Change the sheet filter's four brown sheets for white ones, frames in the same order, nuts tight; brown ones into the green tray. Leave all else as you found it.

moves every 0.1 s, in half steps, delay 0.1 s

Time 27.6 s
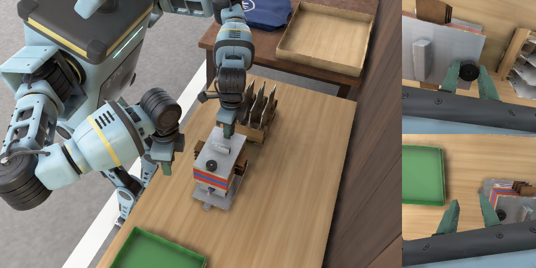C549 R475684381500600500511500599036e408638342 L517706427500600500507500600030e515638504

L500498500500382500500
L500498500500382500500
L500498500500380502500e496484499
L500500500500380502500
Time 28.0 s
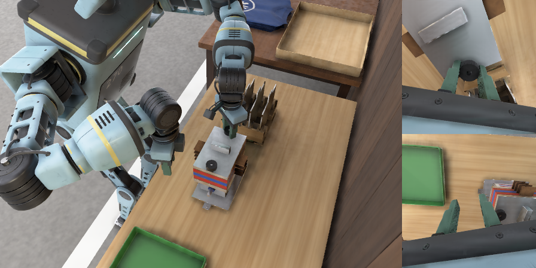C549 R475684381500600500511500599036e408639342 L517706428500600500427500568030e515636503

L500500498500382500500
L500500498500382500500
L500500498500380500500e492480498
L500500498498380502500
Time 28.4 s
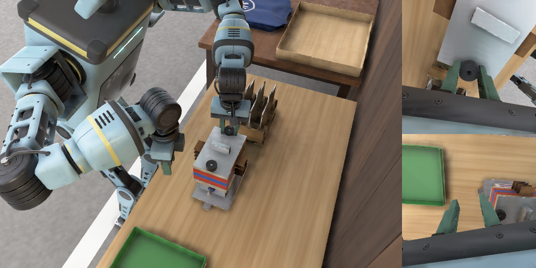C549 R475684381500600500511500599036e408639342 L517706428500600500400500496030e513632502

L500500498498382502500
L500500498500382500500e489478494
L500500498500382502500
L500500498498380502500
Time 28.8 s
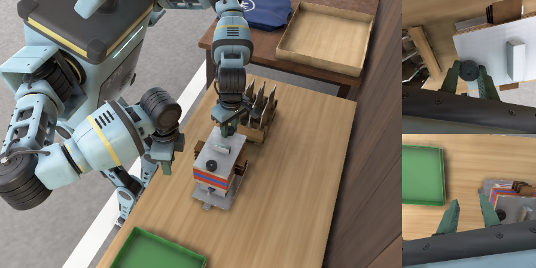C549 R475684381500600500511500599036e408638342 L516706428500600500440500420030e512628501

L500500498498380500500
L500500498500382500500
Re500500500 L500500498498382500500e484474490
L502500500498382500500
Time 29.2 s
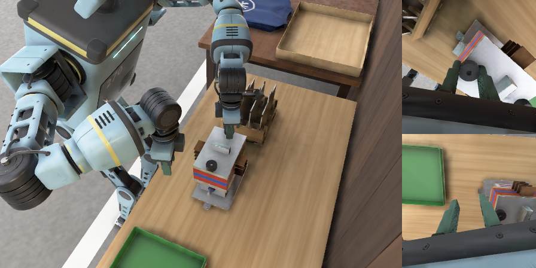C549 R475684381500600500512500599036e408638342 L516706427500600500525500403030e509623499

L500500500500382500500
L500500500500380500500
L500500500498380500500
L500500500500390500500
